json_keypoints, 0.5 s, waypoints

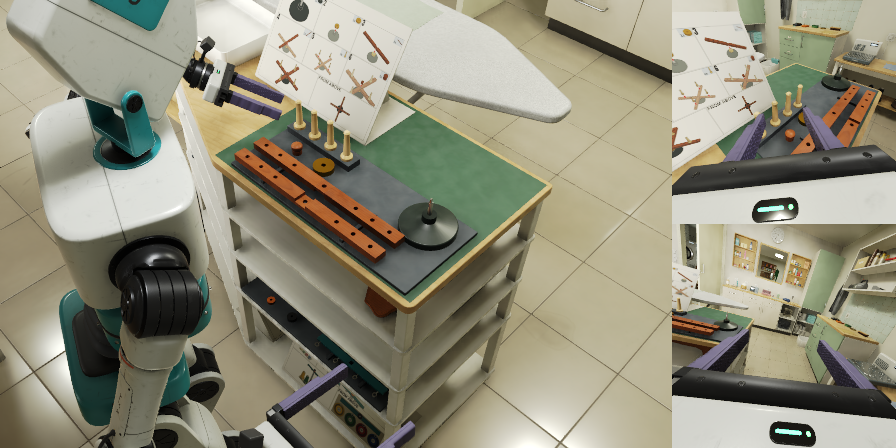R 286 -431 231, 95 30 -7, 31 -94 13, 128. L 434 398 137, 81 -42 -41, -39 -91 16, 70. Base. Camera 42 -877 1143, 27 63 -73, 92 -39 0
{"right": {"points": [172.2, -467.4, 239.9, 263.2, -361.2, 222.2, 309.2, -500.6, 240.7]}, "left": {"points": [336.9, 448.1, 186.1, 416.4, 356.7, 143.9, 451.7, 438.6, 129.7]}, "base": [0.0, 0.0, 0.000]}

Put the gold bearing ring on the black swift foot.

{"right": {"points": [172.2, -467.5, 239.8, 263.2, -361.2, 222.1, 309.2, -500.7, 240.6]}, "left": {"points": [391.5, 316.7, 162.7, 474.8, 270.1, 77.2, 473.5, 360.4, 74.3]}, "base": [-0.2, 0.0, 0.000]}
